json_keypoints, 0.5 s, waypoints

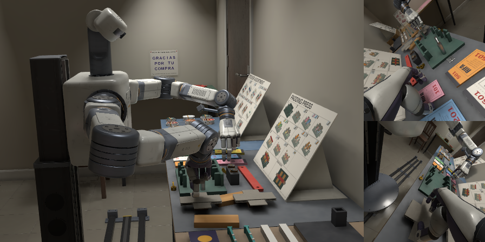R 318 -215 846, 0 0 -100, 0 100 0, 33, tips 16 13 110, 15 80 110, 6 44 75, -10 40 67, -21 39 60. L 479 193 836, 0 0 -100, 5 100 0, 58, tips 15 -10 124, 24 -83 125, 6 -84 125, -10 -40 66, -21 -39 59. Base. Camera 212 -1449 1328, 6 98 -21, 100 -7 -3
{"right": {"points": [318.2, -214.0, 966.0, 318.1, -241.3, 846.2, 318.2, -187.9, 845.9], "thumb": [15.5, 13.5, 109.8], "index": [15.2, 80.2, 110.5], "middle": [6.3, 43.5, 74.6], "ring": [-9.8, 39.9, 66.6], "little": [-21.0, 38.8, 59.9]}, "left": {"points": [478.9, 193.2, 956.5, 480.5, 232.1, 836.5, 476.9, 154.3, 836.5], "thumb": [15.1, -10.3, 124.3], "index": [23.8, -82.9, 125.4], "middle": [6.0, -83.5, 125.4], "ring": [-10.3, -40.0, 65.8], "little": [-21.2, -38.7, 59.5]}, "base": [0.0, 0.0, 0.000]}

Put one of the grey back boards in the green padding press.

{"right": {"points": [318.0, -214.2, 943.4, 317.9, -240.6, 823.4, 317.9, -187.0, 823.5], "thumb": [15.4, 13.2, 109.9], "index": [15.0, 80.3, 110.5], "middle": [6.1, 43.9, 74.1], "ring": [-10.7, 40.0, 66.2], "little": [-21.4, 38.4, 59.8]}, "left": {"points": [479.0, 193.1, 956.5, 480.6, 232.1, 836.5, 476.9, 154.2, 836.5], "thumb": [15.1, -9.6, 124.3], "index": [23.8, -83.1, 125.4], "middle": [6.0, -83.4, 125.3], "ring": [-10.0, -40.2, 66.2], "little": [-20.9, -38.6, 59.4]}}
